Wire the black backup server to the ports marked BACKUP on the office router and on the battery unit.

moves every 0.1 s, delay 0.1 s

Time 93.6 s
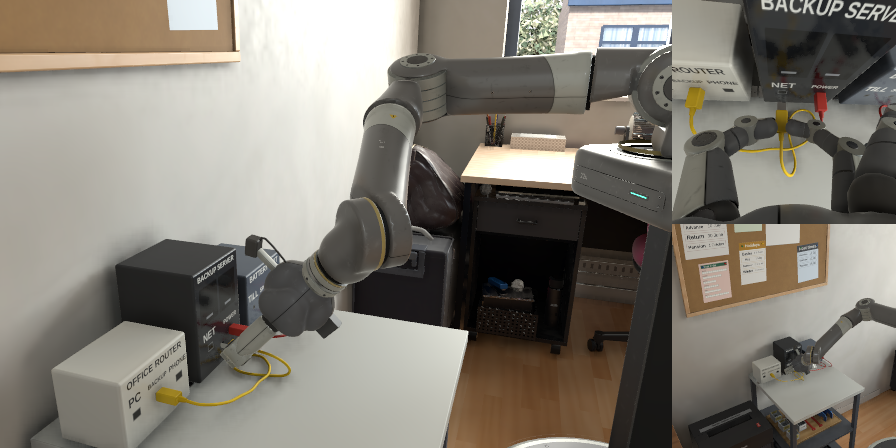C518 R470603427436571529536495593009t500480657i530626656m500512660r470623658e539517495

hold
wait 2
R498503501
R496506502500501500500
R494506503500502500500
R493505503500502500500
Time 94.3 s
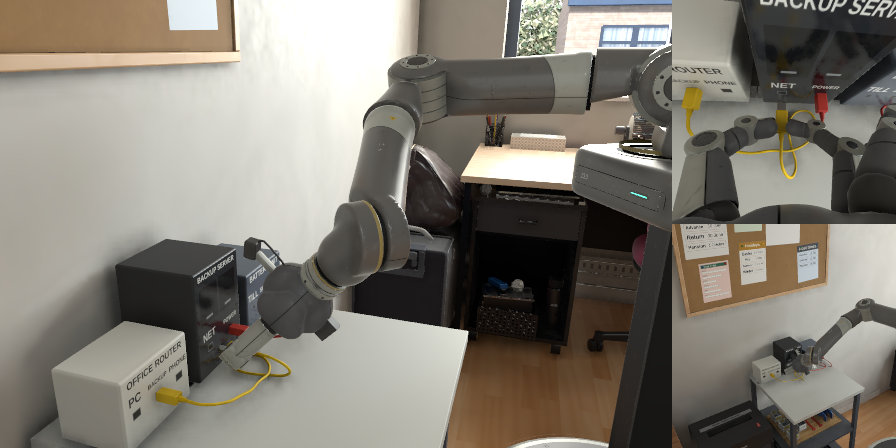C518 R468604428436571529537495593009t500480657i530626656m500512660r470623658e539518495

R493503503
R493501502
R495500502
R496500502
R496500502
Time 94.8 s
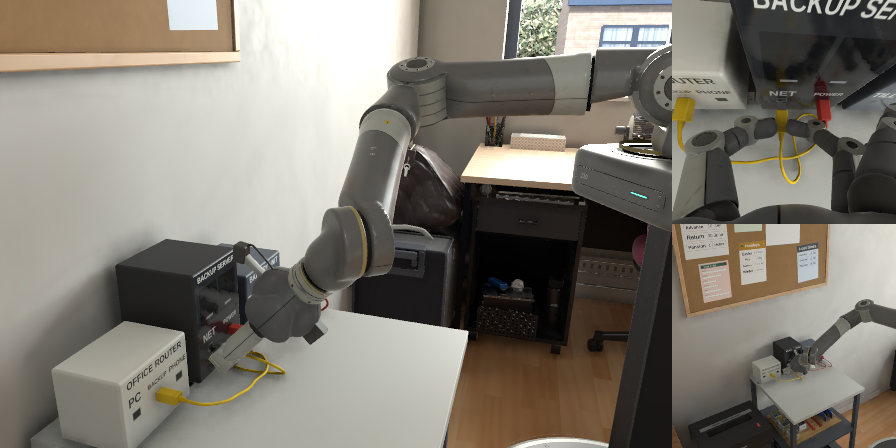C518 R465606429436571530538495592009t500480657i530626656m500512660r470623658e538518494

R496500501
R496500501
R496500502
Re500502500
R497500502
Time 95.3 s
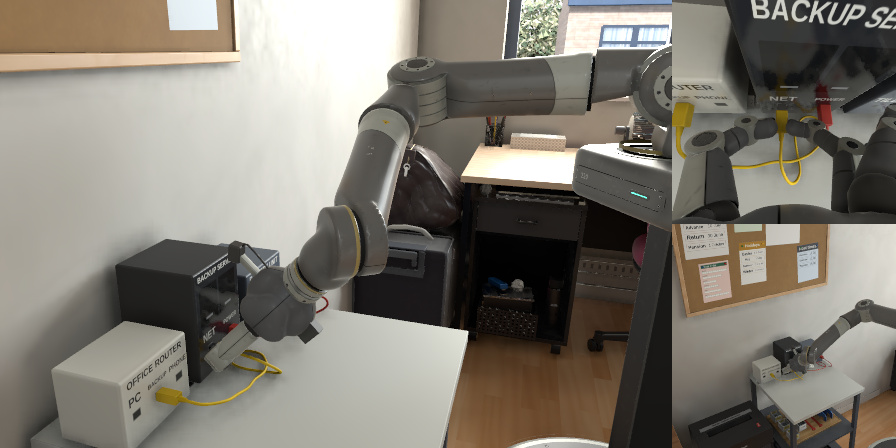C518 R464606429437571530538495592009t500480657i530626656m500512660r470623658e538518494

hold
hold
hold
R496500502500501500500
R495500502
R495501502
